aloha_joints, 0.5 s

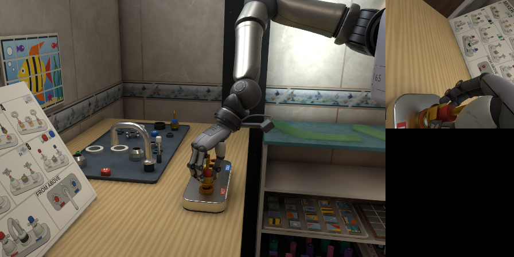R joints 110 26 40 111 30 33 -78, 501 -10 68, 7 5 -100, 90 42 8, 21, tips 12 23 104, 20 56 105, 5 56 105, -9 36 47. Torso joints 825. Base. Camera 622 707 396, -12 -95 -29, -99 12 1
[1.924, 0.454, 0.693, 1.932, 0.532, 0.580, -1.360, 0.26, 0.012, 0.023, 0.104, 0.020, 0.056, 0.105, 0.005, 0.056, 0.105, -0.009, 0.036, 0.047, 0.825, 0.000, 0.000, 0.000]

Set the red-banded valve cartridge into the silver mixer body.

[1.904, 0.467, 0.694, 1.940, 0.499, 0.592, -1.347, 0.07, 0.014, 0.043, 0.098, 0.019, 0.047, 0.103, 0.005, 0.047, 0.101, -0.009, 0.036, 0.047, 0.825, 0.000, 0.000, 0.000]
